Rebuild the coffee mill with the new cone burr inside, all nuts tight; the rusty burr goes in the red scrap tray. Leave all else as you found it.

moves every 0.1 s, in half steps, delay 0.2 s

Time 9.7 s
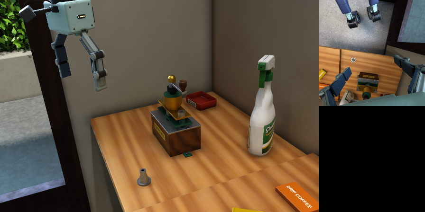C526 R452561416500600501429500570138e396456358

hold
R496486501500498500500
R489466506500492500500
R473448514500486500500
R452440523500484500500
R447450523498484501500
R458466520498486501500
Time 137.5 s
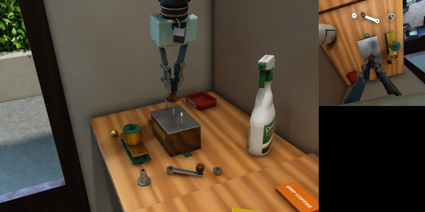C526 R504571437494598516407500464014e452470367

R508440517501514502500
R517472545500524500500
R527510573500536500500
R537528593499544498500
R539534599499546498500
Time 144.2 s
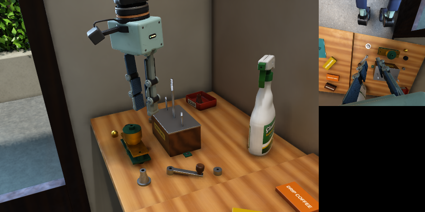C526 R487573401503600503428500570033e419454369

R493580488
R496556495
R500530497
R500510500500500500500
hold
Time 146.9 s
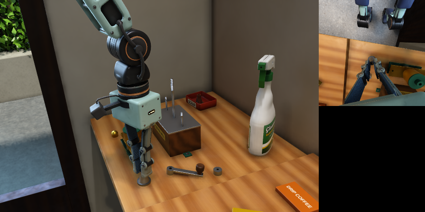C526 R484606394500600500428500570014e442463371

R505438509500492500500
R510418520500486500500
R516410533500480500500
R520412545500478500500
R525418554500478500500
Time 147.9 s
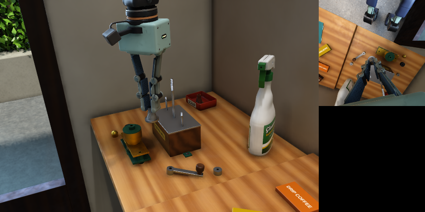C526 R491571411500600500412500548014e428456371

R535446577500478500500
R535456577502478499500
R531472565502480499500
R524494547502482499500
R513512526502488499500
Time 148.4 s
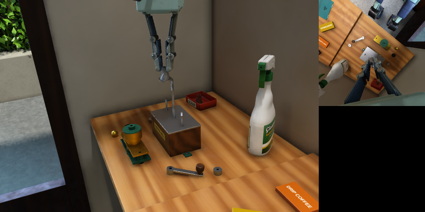C526 R500555431500600500404500529014e437461377

R503520510
R500518503
R500510500
hold
hold
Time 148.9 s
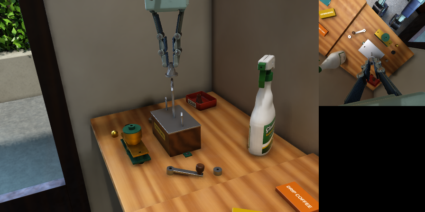C526 R504557438500600500402500520014e442464381

hold
R500502497
R499504496
R499506496
R500506497
R500510500
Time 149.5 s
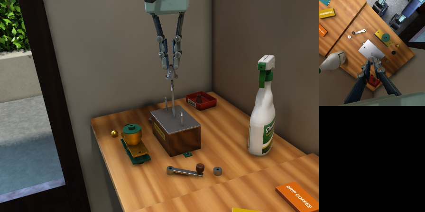C526 R504558438500600500402500520014e442464380

R500510500
R500506500
hold
hold
R500520500
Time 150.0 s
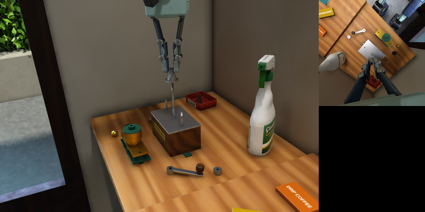C526 R504560437500600500402500520014e442465380

R500542500
R500560500
R500568500
R500572500
R497570500
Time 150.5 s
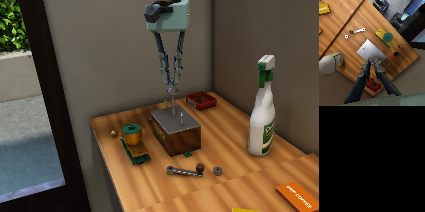C526 R504570437500600500402500520014e445466381

R497558500
R500546500
R500532500e518514501
R500518500
hold
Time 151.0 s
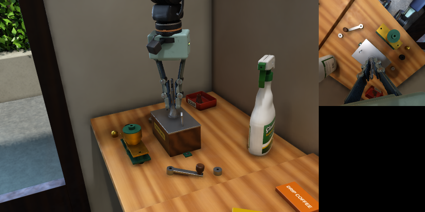C526 R504587437500600500402500520014e450471384

hold
R500500500
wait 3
R500500500500500500540
R500500500500500500540
R500500500500500500540
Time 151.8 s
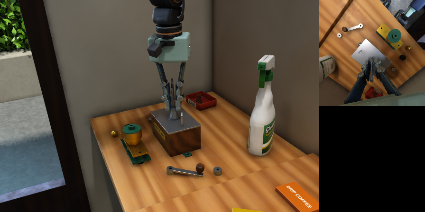C526 R504587437500600500402500520014e452472384

R500500500500500500538
hold
hold
hold
hold
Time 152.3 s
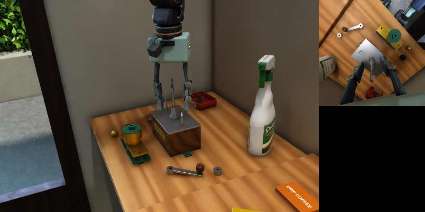C526 R504587437500600500402500520062e452472384

R500492500
R500472500
R499448498500496500500
R496424498500488500500
R493408498500482500500
R488402497498480501500
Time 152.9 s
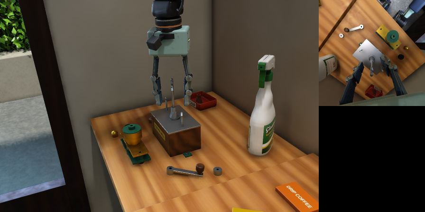C526 R504581437500600500402500519062e449470383

R478410492498478501500
R467434487500476500500
R455464482501476502500
R444502478500476503500
R440536476498478501500
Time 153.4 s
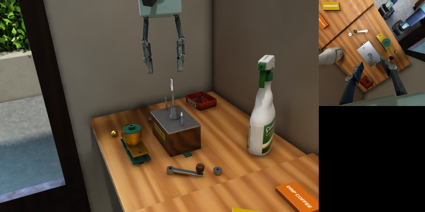C526 R499558436501600500400501499062e438462377

R440562478500478500500
R443576479500476500500
R451584480500476500500
R459582484500480500500
R469574489500484503500
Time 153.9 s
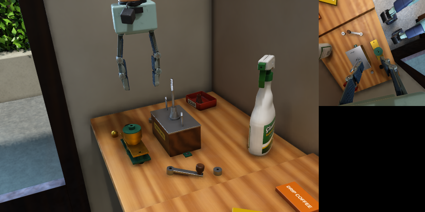C526 R483569429500600500403500477062e429457374

R481558492498488501500
R493534498500494500500
R497518500
hold
hold
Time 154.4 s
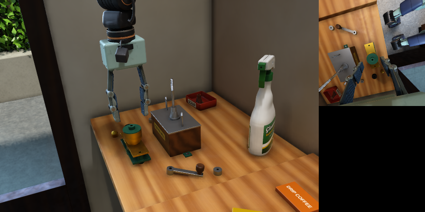C526 R476586427500600500407500464062e434459375

hold
hold
R500520500
R500546500
R500570500
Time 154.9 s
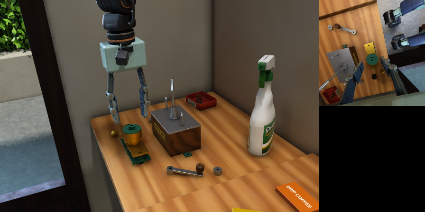C526 R476587427500600500407500464062e434460375

R499582498
R499576498
R500562500
R500542500
R500526500
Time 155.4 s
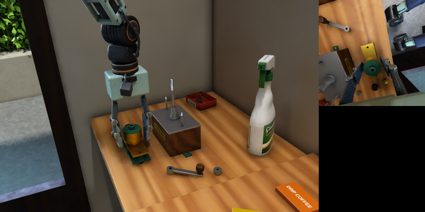C526 R476607427500600500407499464062e445467381

R500510500
hold
hold
R500500500500500500475
hold
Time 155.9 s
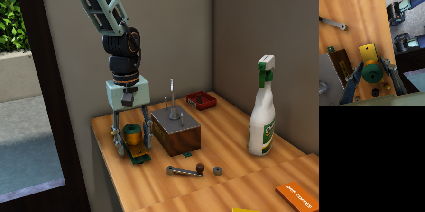C526 R476611427500600500407500464062e449470384

hold
hold
hold
hold
R500494500
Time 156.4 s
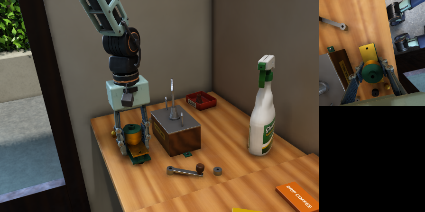C526 R476611427500600500407500464048e449470384

R500482500
R501460502
R502440503
R507416502
R511400504
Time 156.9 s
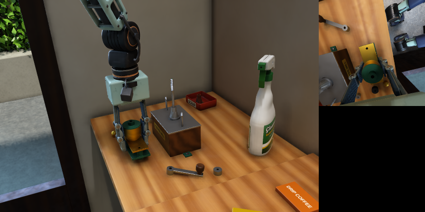C526 R476606427500600500407500464048e447468382

R518394506
R525394509
R534394514
R542398518
R553406519
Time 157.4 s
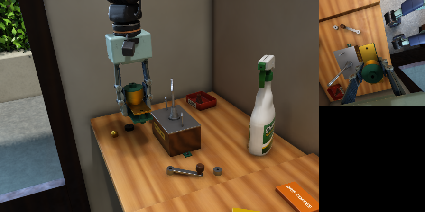C526 R480580428500600500407500464048e434460375

R563416522
R568434525e539518505
R567458527
R557484521
R540508515
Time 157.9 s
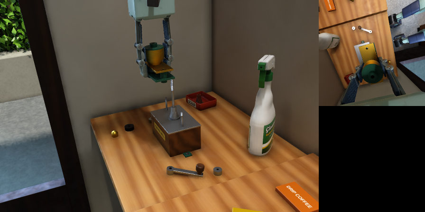C526 R496559434499600499407499464048e437461375

R525532509
R511554504
R501564502
R497562500
R499548498
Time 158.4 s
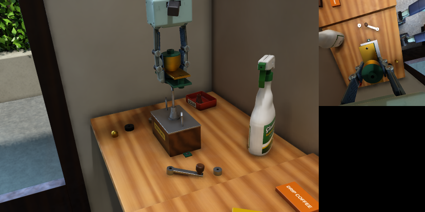C526 R504568437500600500407500464048e447467378

R499532498
R497514500
R497502500
hold
hold
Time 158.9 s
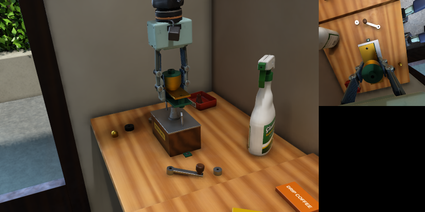C526 R504579437500600500407500464048e451470379

hold
R500496500
R500496500500502500500
R500498500
R500502500
R499504498
R499504498
